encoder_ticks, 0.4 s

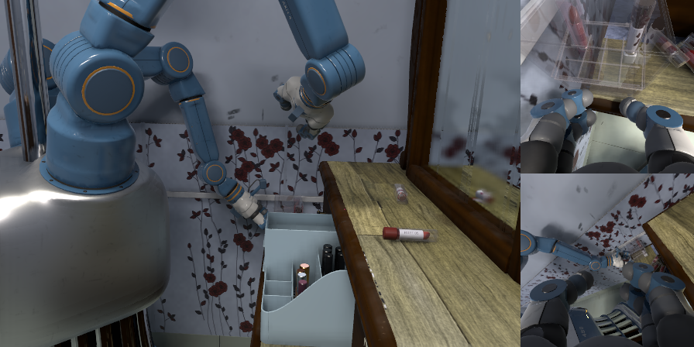R joints 4 21 -37 124 70 69 -15, 415 -228 374, 46 79 -40, 45 -60 -66, 33, tips 0 -28 116, 15 27 117, -16 27 117. L joints 1 80 -5 92 -23 -31 76, 573 37 22, 60 -37 -71, -51 -86 1, 30, tips 0 27 116, 15 -26 117, -16 -26 118. Torso joints 51. Camera -226 -842 473, 64 73 -25, 75 -66 2
2094,2283,1627,3463,2846,2838,1872,33,0,-28,116,15,27,117,-16,27,117,2063,2960,1990,3092,1790,1690,2907,30,0,27,116,15,-26,117,-16,-26,118,51

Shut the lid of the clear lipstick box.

2094,2284,1627,3464,2847,2838,1871,33,0,-28,116,15,27,117,-16,28,118,2043,2922,1976,3135,1797,1685,2918,45,0,35,116,15,-34,117,-16,-34,118,52
